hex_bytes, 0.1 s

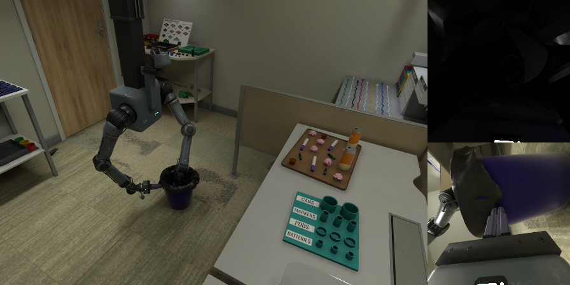R -353 1374 1432, 96 10 27, -9 100 -3, 2. L -202 1493 1458, 3 100 1, 98 -3 21, 2. Base. Camera 1581, 2 56 83, 100 -4 0

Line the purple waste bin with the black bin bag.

800800800800800800FEE80A7FF84C800800800FFF800800800
